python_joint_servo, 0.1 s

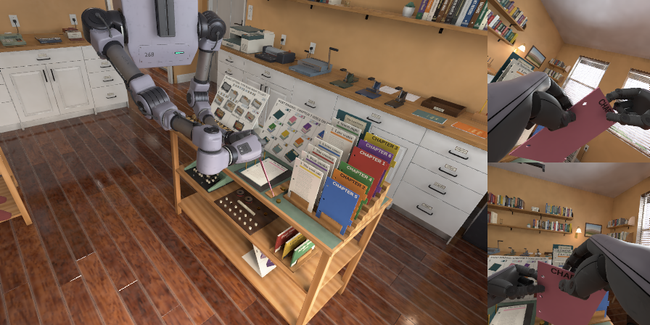R joints 50 -16 44 73 -88 -53, 556 142 350, -43 67 -60, 30 74 60, 14, tips 16 33 124, 22 62 125, 5 61 126, -11 41 63, -27 37 57. L joints -14 -7 92 -142 -34 -163, 500 188 305, 98 -14 -10, -17 -86 -48, 0, tips 15 -43 124, 21 -53 125, 5 -52 125, -12 -43 56, -28 -40 51. Torso joints 628. Base. Camera 1240 -373 867, -68 47 -56, 52 85 8
right.servo_j([0.870, -0.284, 0.772, 1.268, -1.542, -0.924])
right.gripper.move(0.014)
right.move_thumb(0.016, 0.033, 0.124)
right.move_index(0.022, 0.062, 0.125)
right.move_middle(0.005, 0.061, 0.126)
right.move_ring(-0.011, 0.041, 0.063)
right.move_little(-0.027, 0.037, 0.057)
left.servo_j([-0.250, -0.128, 1.609, -2.471, -0.595, -2.840])
left.gripper.move(0.000)
left.move_thumb(0.015, -0.043, 0.124)
left.move_index(0.021, -0.053, 0.125)
left.move_middle(0.005, -0.052, 0.125)
left.move_ring(-0.012, -0.043, 0.056)
left.move_little(-0.028, -0.040, 0.051)
torso.move(0.628)
base.move(0.000, 0.000, 0.000)

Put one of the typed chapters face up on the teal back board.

right.move_thumb(0.016, 0.032, 0.124)
right.move_ring(-0.012, 0.040, 0.066)
right.move_little(-0.027, 0.037, 0.058)
left.move_thumb(0.020, -0.077, 0.104)
left.move_index(0.020, -0.036, 0.117)
left.move_middle(0.005, -0.035, 0.114)
left.move_ring(-0.012, -0.043, 0.055)
